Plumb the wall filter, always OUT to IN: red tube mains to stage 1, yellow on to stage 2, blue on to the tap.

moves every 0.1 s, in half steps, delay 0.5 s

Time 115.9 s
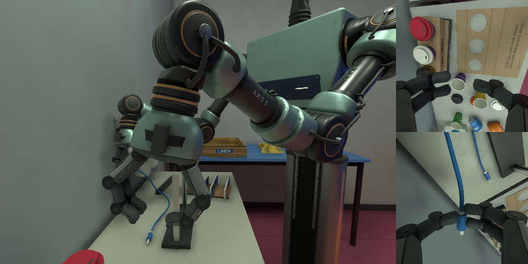C508 R438552407498596471583486446008t500486628i512510630m488512630e501526465 L486541310480598496597520488031t500525629i512477630m488477631e560517349

R491412524479518498500
R488426523479518498500
R488444519480516500500
R491464514486512501500
R494478509490508502500
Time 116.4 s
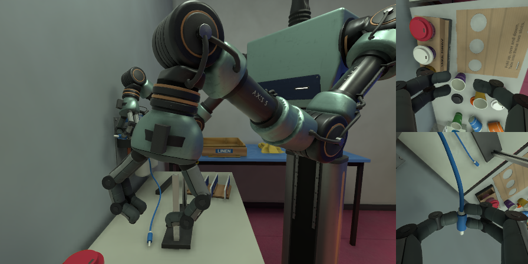C508 R437525414495590457575475438008t500486628i512510630m488512630e491517480 L486541310480598496597519488031t500525629i512477630m488477631e560517349

R498488502
R500496500498502500500
hold
hold
R504498501
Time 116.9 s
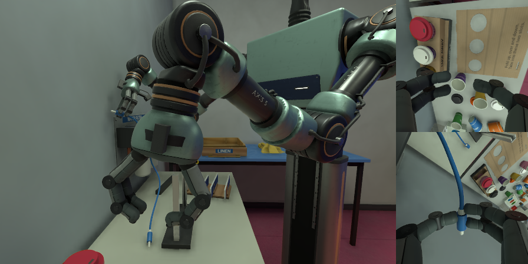C508 R433509418488582444566465433008t500486628i512510630m488512630e488509493 L486541310480598496597519488031t500525629i512477630m488477631e560517349

hold
R504498497 B500500499
R504498491 B500500498
R503496485500498500500 B499499496
R504496481500496500500 B499499493
